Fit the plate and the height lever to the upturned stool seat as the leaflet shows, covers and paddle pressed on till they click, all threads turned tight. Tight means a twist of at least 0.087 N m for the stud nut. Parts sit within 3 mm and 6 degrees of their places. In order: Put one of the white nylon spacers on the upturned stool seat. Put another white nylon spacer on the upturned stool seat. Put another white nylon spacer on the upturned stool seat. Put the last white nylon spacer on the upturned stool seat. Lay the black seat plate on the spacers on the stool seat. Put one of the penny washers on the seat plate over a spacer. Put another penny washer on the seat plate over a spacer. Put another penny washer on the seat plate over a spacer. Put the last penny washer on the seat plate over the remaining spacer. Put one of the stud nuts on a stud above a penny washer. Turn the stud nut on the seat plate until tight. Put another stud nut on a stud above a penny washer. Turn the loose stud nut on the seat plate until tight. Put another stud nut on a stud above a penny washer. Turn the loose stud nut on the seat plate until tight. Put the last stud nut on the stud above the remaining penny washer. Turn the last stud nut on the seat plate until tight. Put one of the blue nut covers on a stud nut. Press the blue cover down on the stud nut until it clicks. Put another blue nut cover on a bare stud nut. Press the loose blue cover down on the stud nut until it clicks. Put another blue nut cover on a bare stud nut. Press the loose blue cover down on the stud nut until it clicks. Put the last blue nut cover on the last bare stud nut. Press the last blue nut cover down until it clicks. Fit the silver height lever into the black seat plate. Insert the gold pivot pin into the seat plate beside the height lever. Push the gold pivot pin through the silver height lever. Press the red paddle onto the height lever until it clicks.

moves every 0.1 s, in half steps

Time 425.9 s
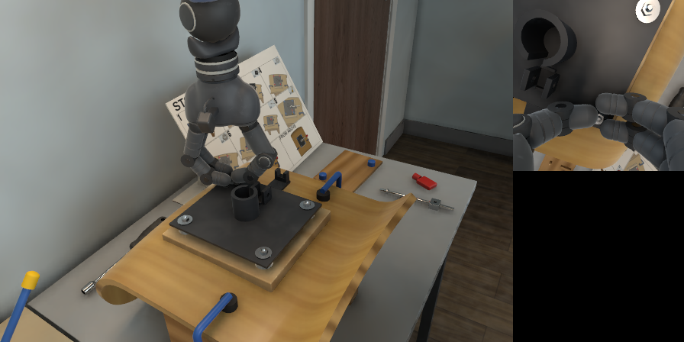C533 R484600397500600500403500526000t500488659i515506658m485513661e582487438

R505496499500466500500t500499500m500501500e501456475
R505496499500446500500t500498500i500502500m500502500
R507496500499424502500t500496500i500504500m500504500e504476486
R509498501499408502500t500496500i500507501m500504500
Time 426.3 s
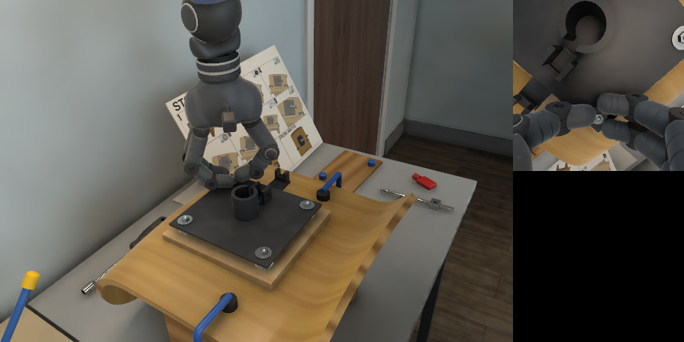C533 R485600397500600500402500480005t500485659i515509658m485515661e582479434

R509492501500402500500t500497500i500507502m500502500
R509488501500402500500e505470480
R508484502498404499500i500503501e508482491
R507484504498410499500e506492497
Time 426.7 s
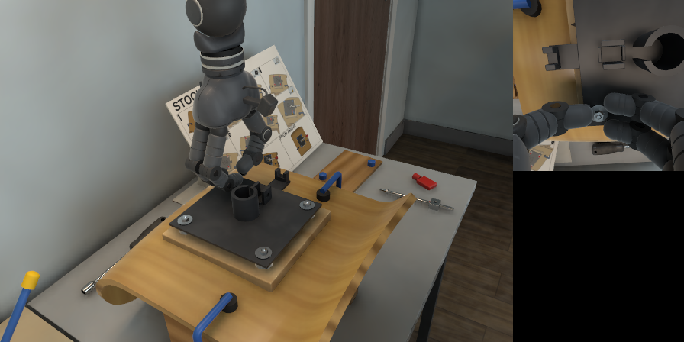C533 R486598398500600500433500426010t500483659i515515660m485517661e584473430

R504486505500416500500
R504490505500412500500m500500499
R505494503500406500500i500501500
R502496504499404502500e498476480
